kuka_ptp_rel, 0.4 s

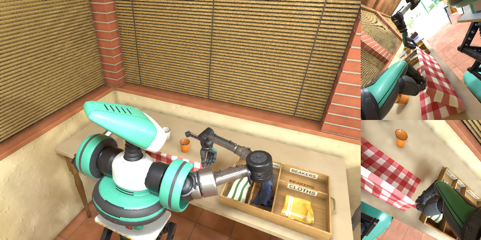R joints 124 60 -117 128 84 -72 67, 395 -168 992, -34 1 -94, 94 0 -34, 0, tips 13 38 125, 21 49 125, 4 50 126, -13 47 122, -28 49 109. L joints 22 46 -4 113 103 -91 -55, 392 185 991, 0 -30 -95, 0 95 -30, 0, tips 12 -37 125, 21 -49 125, 4 -48 125, -13 -47 121, -28 -49 110. Torso joints 275. Base. Camera -561 -501 1915, 76 37 -54, 43 -90 -1

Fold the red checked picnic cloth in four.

R: PTP_REL {A1 -3.03, A2 -3.80, A3 0.46, A4 -7.00, A5 1.53, A6 1.57, A7 -3.37}
R: GRIP(0.1)
L: PTP_REL {A1 5.35, A2 -2.10, A3 -4.63, A4 -6.37, A5 -2.38, A6 -0.66, A7 -2.35}
